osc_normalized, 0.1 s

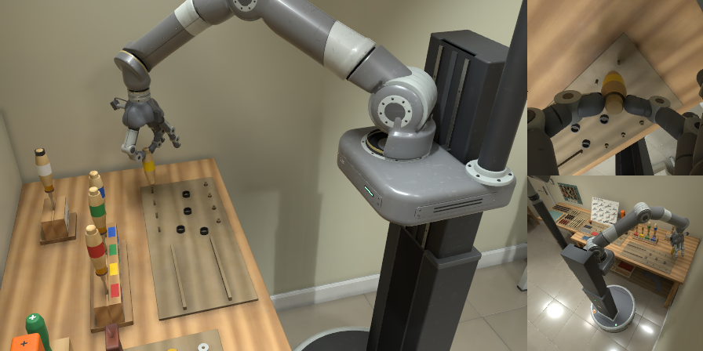R 563 -468 1001, 0 -1 -100, -73 -68 0, 20, tips 0 -24 158, 30 100 174, 0 19 160, -30 99 174. Base. Camera 631 819 1721, -26 -80 -54, -95 30 1

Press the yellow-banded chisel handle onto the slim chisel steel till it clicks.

[0.032, 0.096, 0.089, 0.000, 0.000, 0.000, 0.94, 0.000, 0.000, 0.000, 0.000, -0.011, 0.002, 0.000, 0.000, 0.000, 0.000, -0.014, 0.006, 0.000, 0.000, 0.000]
